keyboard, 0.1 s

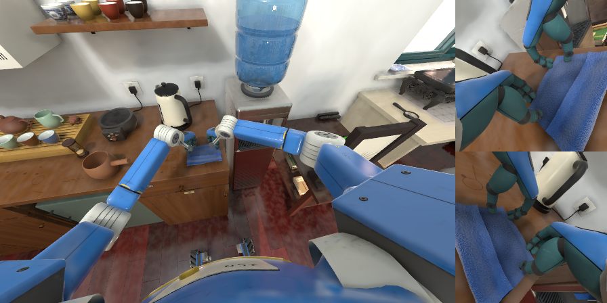R -71 602 520, 0 100 0, -59 0 81, 28, tips 15 26 124, 21 68 125, 4 68 125. L -185 602 497, 0 100 0, -25 0 -97, 28, tips 15 -25 124, 21 -68 125, 4 -69 125. Base. Head -12 52. Camera 1438, 0 78 62, 100 0 0

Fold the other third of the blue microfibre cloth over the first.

R> index 1 0 0 L> thumb 2 0 0 index 1 0 0
